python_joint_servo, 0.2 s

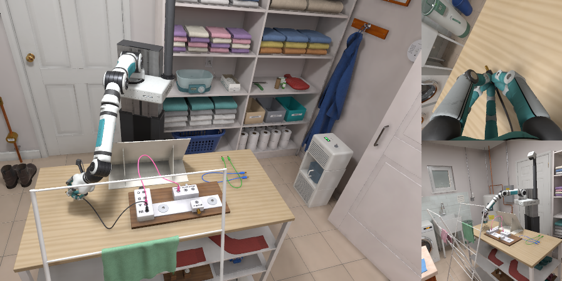R joints -10 79 53 -42 66 -53, 727 -36 79, -3 -63 -78, 5 78 -63, 9, tips 0 -11 145, 11 -4 145, 9 9 146, -9 9 146, -10 -3 145. Torso joints 858. Base. Camera 1565 613 1096, -82 -5 -57, -15 98 12
arm.servo_j([-0.177, 1.377, 0.917, -0.738, 1.149, -0.918])
arm.gripper.move(0.009)
arm.move_thumb(0.000, -0.011, 0.145)
arm.move_index(0.011, -0.004, 0.145)
arm.move_middle(0.009, 0.009, 0.146)
arm.move_ring(-0.009, 0.009, 0.146)
arm.move_little(-0.010, -0.003, 0.145)
torso.move(0.858)
base.move(0.000, 0.000, 0.000)

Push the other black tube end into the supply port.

arm.servo_j([-0.186, 1.347, 0.934, -0.716, 1.146, -0.869])
arm.gripper.move(0.000)
arm.move_thumb(0.000, -0.008, 0.144)
arm.move_index(0.006, -0.002, 0.143)
arm.move_middle(0.004, 0.005, 0.143)
arm.move_ring(-0.003, 0.004, 0.142)
arm.move_little(-0.005, -0.001, 0.142)
